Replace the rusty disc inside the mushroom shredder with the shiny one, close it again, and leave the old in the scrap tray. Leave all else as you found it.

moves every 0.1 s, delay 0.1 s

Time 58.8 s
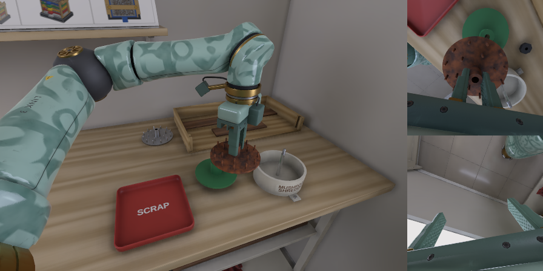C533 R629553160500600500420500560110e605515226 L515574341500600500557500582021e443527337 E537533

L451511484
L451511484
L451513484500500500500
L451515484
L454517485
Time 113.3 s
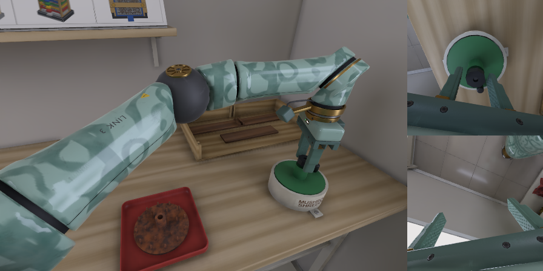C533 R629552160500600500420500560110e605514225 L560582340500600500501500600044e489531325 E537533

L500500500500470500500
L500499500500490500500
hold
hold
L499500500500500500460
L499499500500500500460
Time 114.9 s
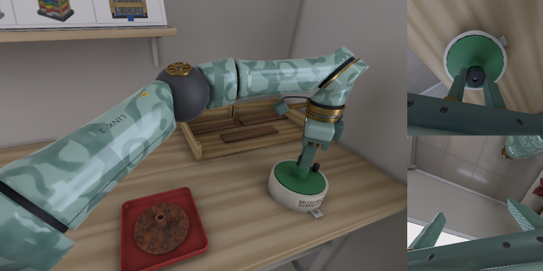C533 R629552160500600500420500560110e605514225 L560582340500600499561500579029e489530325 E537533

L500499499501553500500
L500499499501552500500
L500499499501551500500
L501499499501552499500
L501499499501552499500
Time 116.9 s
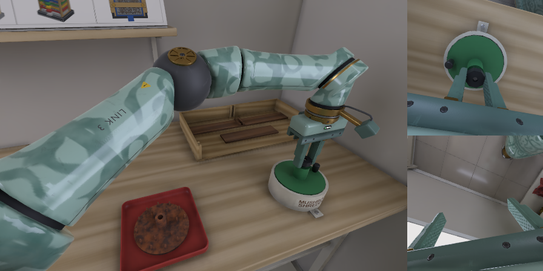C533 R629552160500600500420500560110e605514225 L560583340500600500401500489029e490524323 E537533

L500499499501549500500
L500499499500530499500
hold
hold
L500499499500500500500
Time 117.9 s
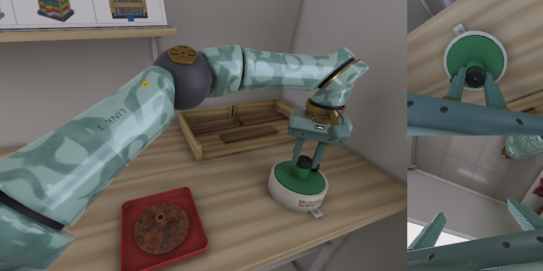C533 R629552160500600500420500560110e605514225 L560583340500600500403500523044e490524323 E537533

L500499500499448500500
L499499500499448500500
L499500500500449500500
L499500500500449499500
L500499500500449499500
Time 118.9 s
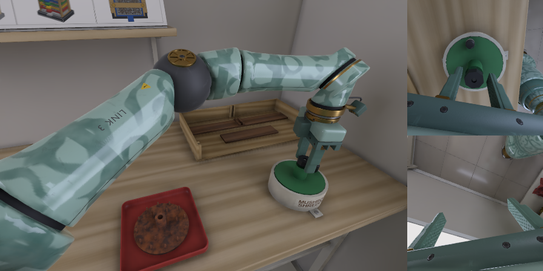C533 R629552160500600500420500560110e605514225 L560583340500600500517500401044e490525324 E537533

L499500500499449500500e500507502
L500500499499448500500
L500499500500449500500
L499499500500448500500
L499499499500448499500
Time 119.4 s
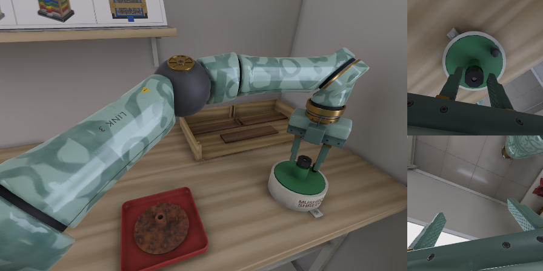C533 R629552160500600500420500560110e605514225 L560583340500600500591500459044e490528325 E537533

L499500499500449500500
L500500500499449500500
L500499499499448500500
L499499499500448500500
L499500499500448500500
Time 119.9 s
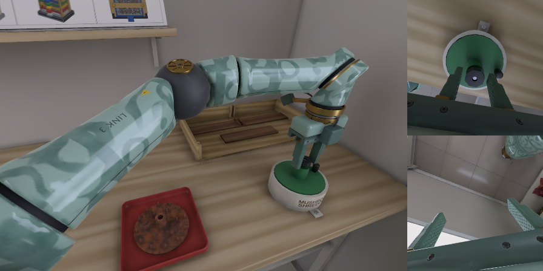C533 R629552160500600500420500560110e605514225 L560583340500600500584500554044e489529325 E537533

L500500500500452500500
L500499500500470500500
hold
hold
hold
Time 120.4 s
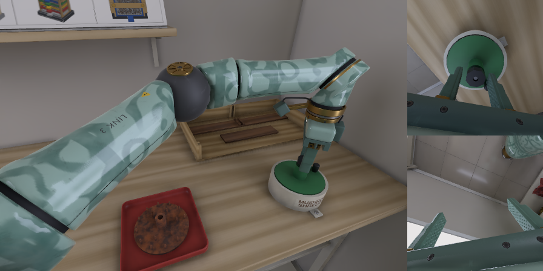C533 R629552160500600500420500560110e605514225 L560583340500600500543500590044e490530325 E537533

L499500500500500500460
L499500500500500500460
L499499499500500500462
hold
L499499499500512500500
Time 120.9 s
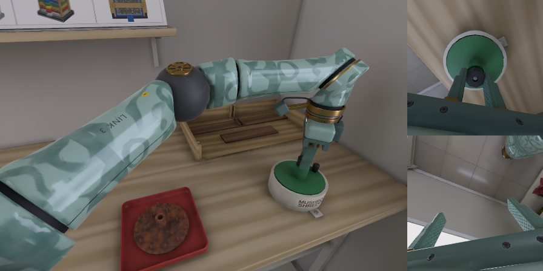C533 R629552160500600500420500560110e605514225 L560583340500600500543500590029e489530325 E537533

L499499499500534500500
L499499499500549500500
L499499499500552500500
L499499499501553500500
L499499499501553500500
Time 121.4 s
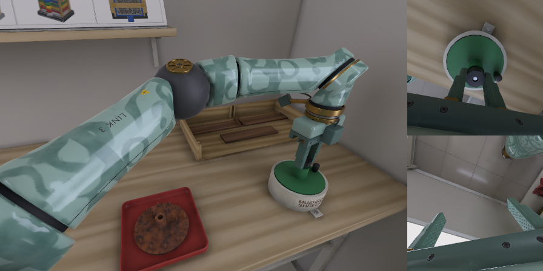C533 R629552160500600500420500560110e605514225 L560583340500600500596500529029e489528325 E537533

L500499499501553500500
L500499499501554500500
L500499500501553500500
L500499500501552500500
L500499500501553500500
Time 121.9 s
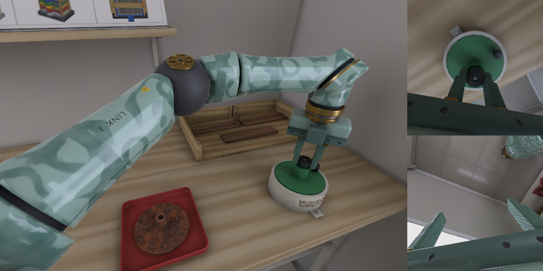C533 R629552160500600500420500560110e605514225 L560583340500600499576500435029e490527324 E537533

L500499500501554500500
L500499499501553499500
L501499499501552499500
L501499499501547500500
L501499499501536499500
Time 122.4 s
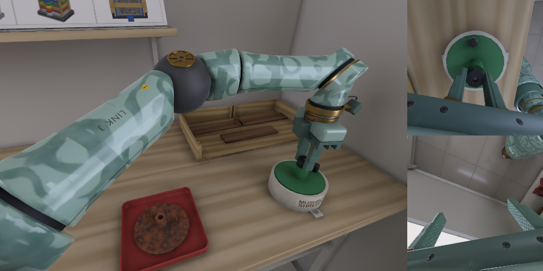C533 R629552160500600500420500560110e605514225 L560583340499600500488499401029e490526324 E537533

L501499499501527499500
L501499499501525499500
L501499499501525499500
L501499499501525499500
L501499499501520499500
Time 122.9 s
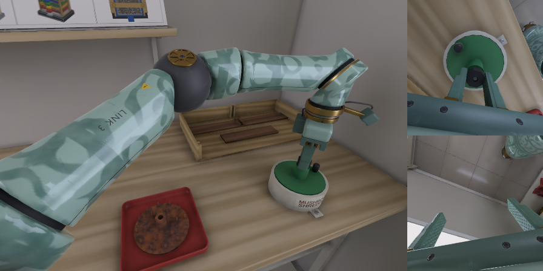C533 R629552160500600500420500560110e605514225 L560583340500600500443499418029e490525323 E537533

hold
hold
hold
L500499499500504500515
hold
hold
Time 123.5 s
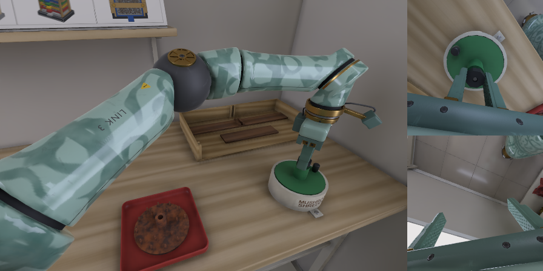C533 R629552160500600500420500560110e605514225 L560583340500600500437500422044e490525323 E537533

hold
L499494500
L499483499
L500470497
L501462494
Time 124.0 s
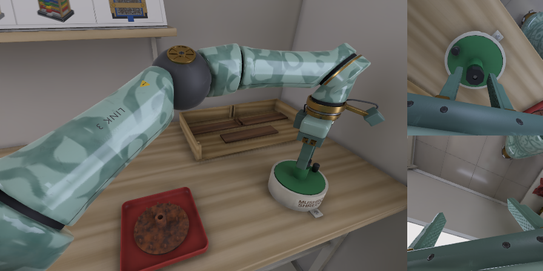C533 R629552160500600500420500560110e605514225 L560578340500600500436500423044e490521322 E537533

L503460488
L505464482
L506473480
L505481484
L503489490
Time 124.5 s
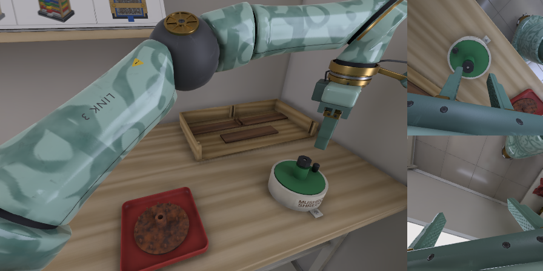C533 R629552160500600500420500560110e605514226 L563560332500600500436500423044e493512316 E537533

hold
hold
hold
hold
hold
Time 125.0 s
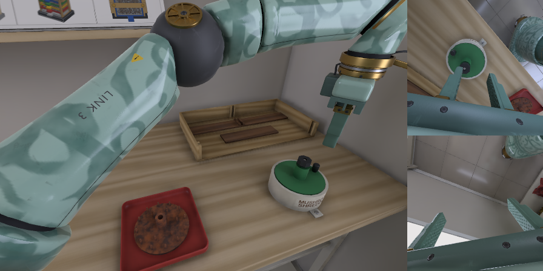C533 R629552160500600500420500560110e605514225 L563558331500600500436500423044e493512315 E537533

hold
hold
hold
L500499499
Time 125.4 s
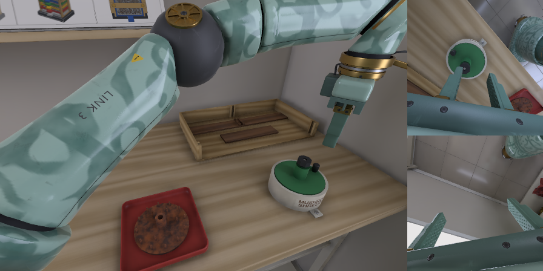C533 R629552160500600500420500560110e605514225 L563558331500600500436500423044e493512315 E537533

done
